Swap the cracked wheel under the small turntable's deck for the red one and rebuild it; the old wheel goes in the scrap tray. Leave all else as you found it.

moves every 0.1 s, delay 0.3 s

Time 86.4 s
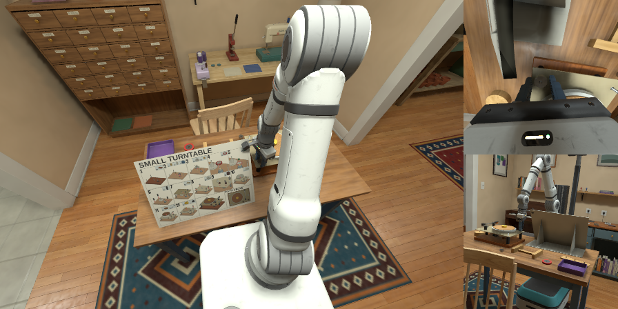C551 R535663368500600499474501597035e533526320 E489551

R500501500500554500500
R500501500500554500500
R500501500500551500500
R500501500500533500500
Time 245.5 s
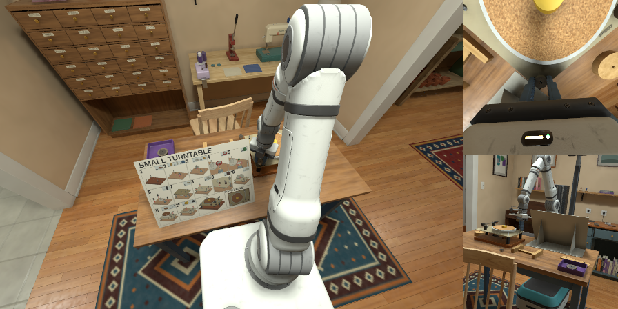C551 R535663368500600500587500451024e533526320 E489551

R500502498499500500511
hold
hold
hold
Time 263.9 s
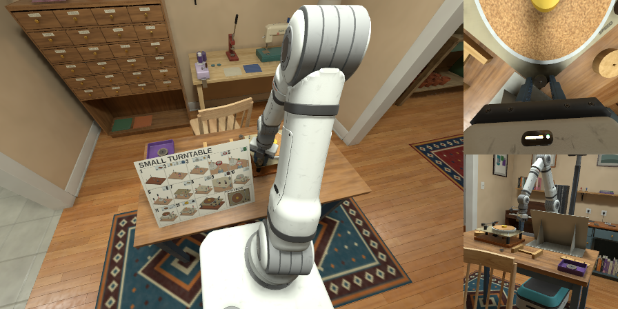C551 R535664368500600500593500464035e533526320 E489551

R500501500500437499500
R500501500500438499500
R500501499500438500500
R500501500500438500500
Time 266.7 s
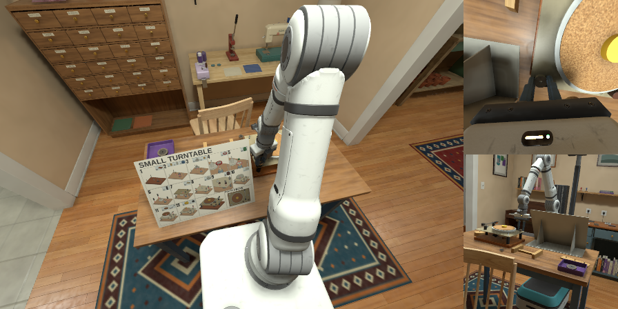C551 R535664368500600500596500527024e532526320 E489551

R500501500501538500500
R501501500500515500500
hold
hold
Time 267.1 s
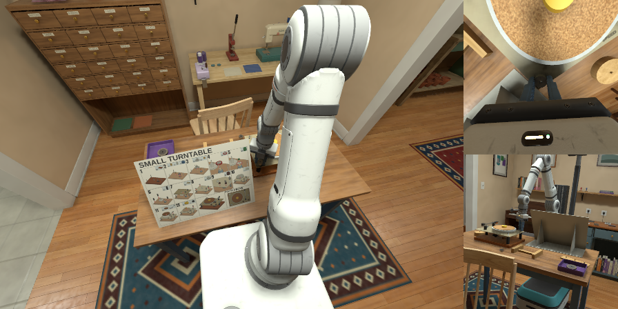C551 R535664368500600500588500453024e532526320 E489551

R501501500500500500511
hold
hold
R500501500
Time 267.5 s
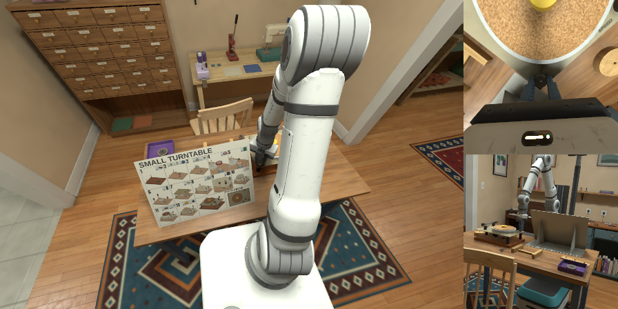C551 R535664368500600500587500451024e533526320 E489551

R499501500500496500500
R500501500500478500500
R500501500500458500500
R500501500500448500500
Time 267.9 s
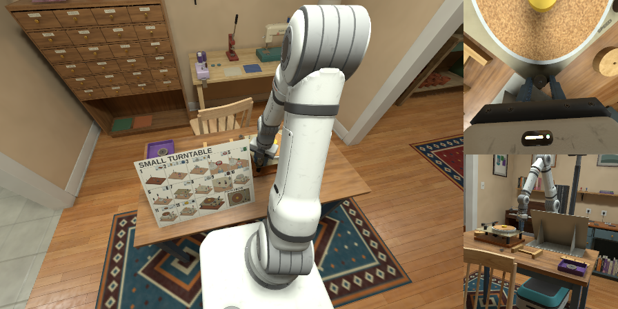C551 R535664368500600500587500451035e533526320 E489551

R500501500500446500500
R500501500500446500500
R500501500500446499500
R500501500500446499500
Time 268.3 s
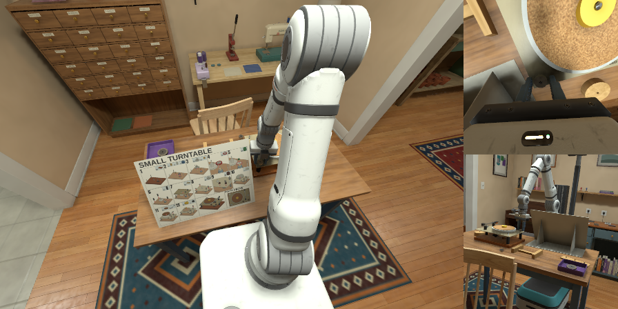C551 R535664368500600500598500518035e533526320 E489551

R500501499500445500500
R500501500500445500500
R500501500500446500500
R500501500500446499500
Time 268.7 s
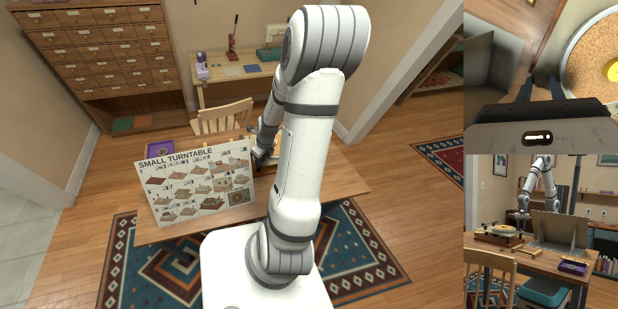C551 R535664368500600500557500582035e533526320 E489551

R500501500500449499500
R500501500500467500500
hold
hold
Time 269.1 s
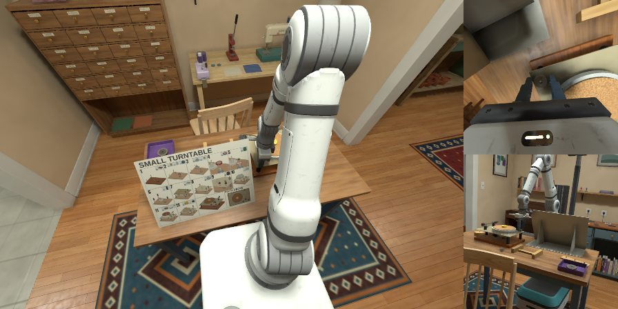C551 R535664368500600500484500599035e532526320 E489551

R500501500500500500482
hold
hold
hold
hold
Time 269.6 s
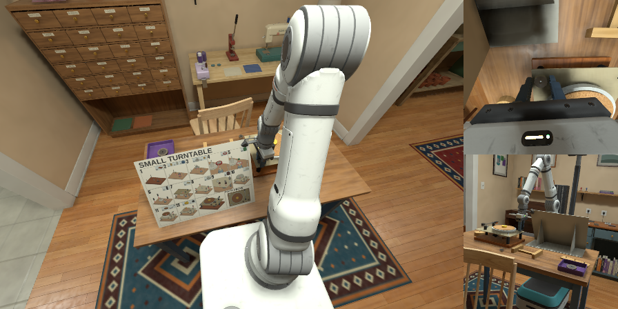C551 R535664368500600500473500596035e533526320 E489551

hold
R500501500500504500500
R500501500500522500500
R500501500500542500490
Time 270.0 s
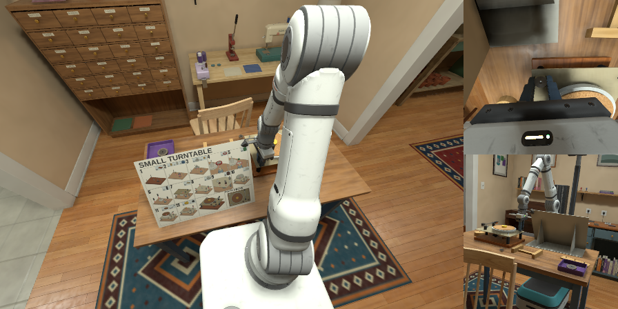C551 R535664368500600500473500596024e533526320 E489551

R500501500500552500500
R500501500500554500500
R500501500500554500500
R500501500500554500500
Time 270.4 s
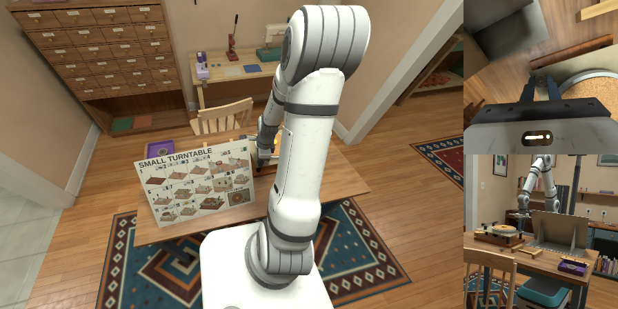C551 R535664368500600500522500598024e533526320 E489551

R500501500501555500500
R500501500501555500500
R500501500501554501500
R500501500500554501500
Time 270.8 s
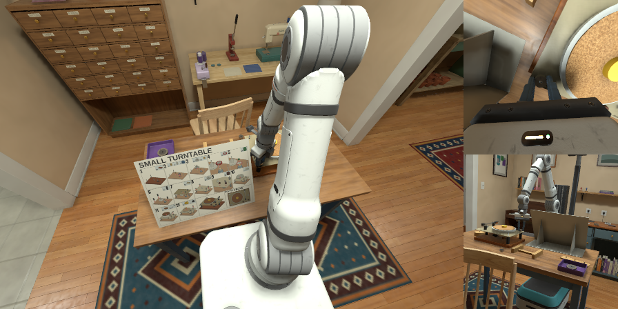C551 R535664368500600500585500553024e532526320 E489551

R500501500500554500500
R500501500500551500500
R500501500500533500500
hold
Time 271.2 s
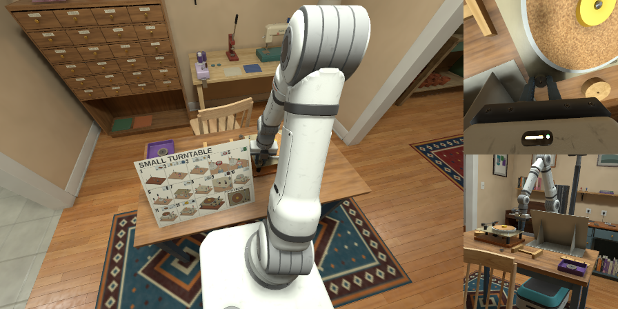C551 R535664368500600500598500478024e532526320 E489551

hold
hold
R500501500500500500511
hold
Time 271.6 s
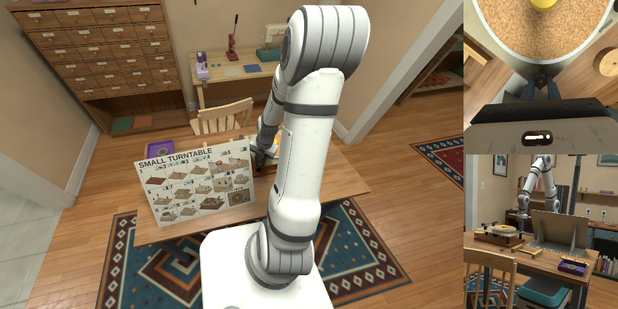C551 R535664368500600500587500451024e532526320 E489551

hold
hold
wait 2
R501501500500488500500
R501501500500468500500
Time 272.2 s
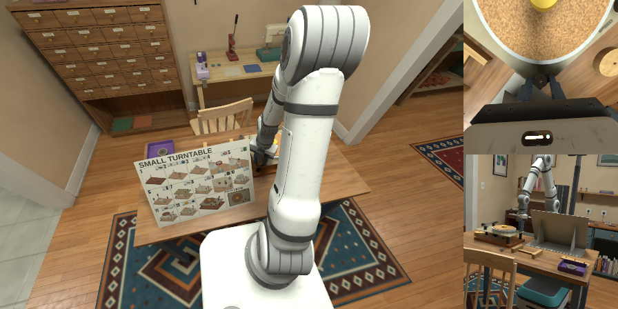C551 R535664368500600500587500451035e532526320 E489551

R500501500500452500500
R500501500500446500500
R500501500500446500500
R500501500500446500500
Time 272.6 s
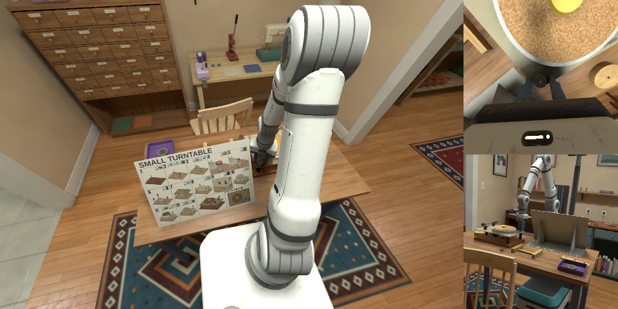C551 R535664368500600500599500488035e533526320 E489551

R500501500500446500500
R500501499500446499500
R500501499500446499500
R500501500500445500500
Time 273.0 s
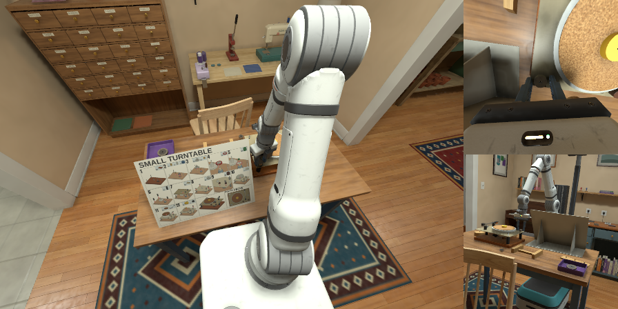C551 R535664368500600500578500562035e533526320 E489551

R500501500500445500500
R500501500500446500500
R500501500500458500500
R500501500500478500500
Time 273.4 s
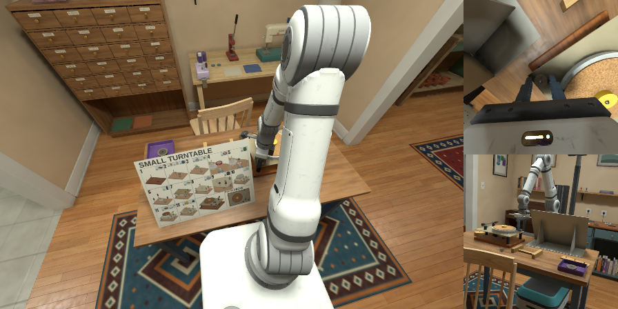C551 R535664368500600500511500599035e533526320 E489551

hold
hold
R500501500500501500482
hold
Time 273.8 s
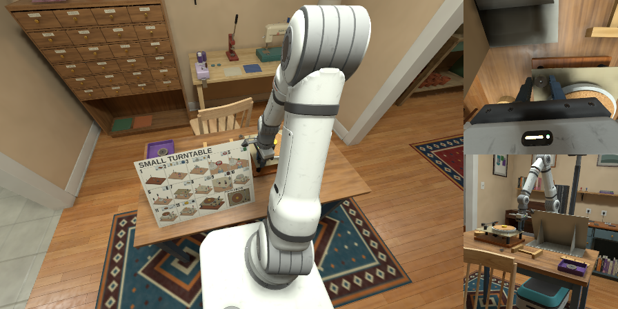C551 R535664368500600500472500596035e533526320 E489551

hold
hold
hold
hold
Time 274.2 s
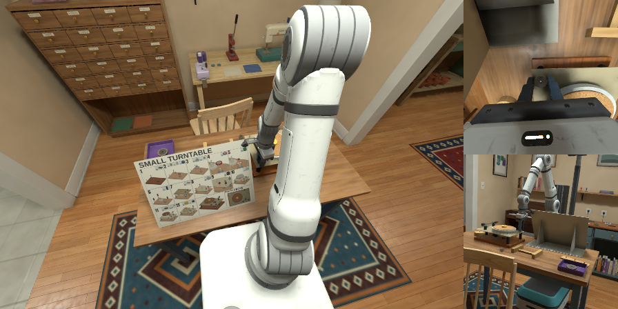C551 R535664368500600500473500596025e533526320 E489551

R500501500500512500500
R500501500500532500490
R500501500500548500500
R500501500500554500500
R500501500500554500500
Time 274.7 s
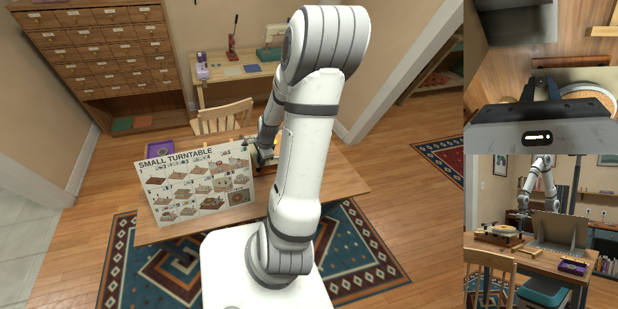C551 R535664368500600500485500599024e533526320 E489551

R500501500500554500500
R500501500500554500500
R500501500500554500500
R500501500500554500500
